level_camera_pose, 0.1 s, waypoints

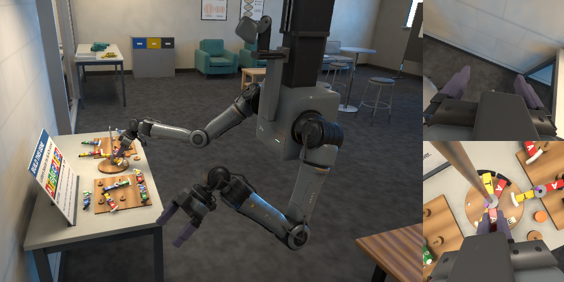R -480 781 1558, -51 86 -1, -2 0 100, 17. L -100 604 721, -63 65 -41, -55 0 84, 94. Base. Camera 854, 1 40 92, 100 -4 0
R380695640449586499498500600017 L475651430437565459445500584094 B500500500

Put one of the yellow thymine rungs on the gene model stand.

R380695640449586499498499600027 L475651430437566459445500584094
